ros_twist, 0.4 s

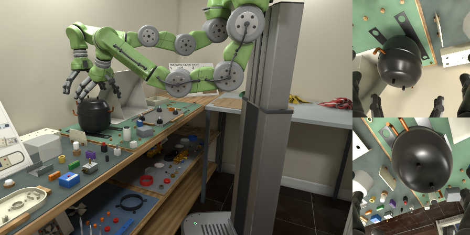R 693 -116 1030, -8 8 -99, -83 -56 2, 126, tips 18 -86 139, 18 84 141, -18 84 140, -18 -84 140. L 610 5 1025, 23 -32 -92, 80 60 -1, 126, tips 18 86 139, 18 -85 140, -18 -85 140, -18 85 140. Base. Camera 381 1018 1248, -9 -95 -29, -100 9 2

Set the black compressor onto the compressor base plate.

right_twist: {linear: {x: 0.010, y: -0.017, z: -0.033}, angular: {x: -0.08, y: -0.08, z: 0.77}}
right_gripper: {position: 0.126}
right_thumb: {thumb_x: 0.000, thumb_y: 0.000, thumb_z: 0.000}
right_index: {index_x: 0.000, index_y: 0.000, index_z: 0.000}
right_middle: {middle_x: 0.000, middle_y: 0.000, middle_z: 0.000}
right_ring: {ring_x: 0.000, ring_y: 0.000, ring_z: 0.000}
left_twist: {linear: {x: 0.033, y: -0.162, z: -0.031}, angular: {x: -0.05, y: -0.09, z: 0.71}}
left_gripper: {position: 0.126}
left_thumb: {thumb_x: 0.000, thumb_y: 0.000, thumb_z: 0.000}
left_index: {index_x: 0.000, index_y: 0.000, index_z: 0.000}
left_middle: {middle_x: 0.000, middle_y: 0.000, middle_z: 0.000}
left_ring: {ring_x: 0.000, ring_y: 0.000, ring_z: 0.000}
cmd_vel: {linear: {x: 0.000, y: 0.000}, angular: {z: 0.000}}
